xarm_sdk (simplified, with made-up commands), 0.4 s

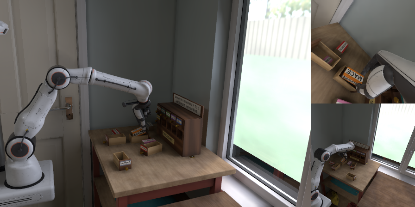R 694 115 92, 24 -1 -97, 6 100 1, 17, tips 21 39 177, 22 91 178, 9 63 90, -14 60 80, -31 59 72. Base. Camera 192 -1229 600, 39 89 -25, 92 -39 3
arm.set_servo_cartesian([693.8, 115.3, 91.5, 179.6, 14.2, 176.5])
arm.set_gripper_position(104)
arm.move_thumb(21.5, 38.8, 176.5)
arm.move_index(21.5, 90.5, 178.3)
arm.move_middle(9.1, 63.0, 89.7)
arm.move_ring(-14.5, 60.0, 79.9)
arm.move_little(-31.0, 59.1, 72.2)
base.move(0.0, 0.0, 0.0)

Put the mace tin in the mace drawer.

arm.set_servo_cartesian([691.5, 115.4, 67.4, 179.6, 14.2, 176.5])
arm.set_gripper_position(8)
arm.move_thumb(22.7, 53.7, 173.0)
arm.move_index(23.7, 75.6, 174.3)
arm.move_middle(9.0, 62.5, 90.3)
arm.move_ring(-14.7, 59.7, 80.1)
arm.move_little(-30.3, 58.9, 72.6)
base.move(0.0, 0.1, 0.0)
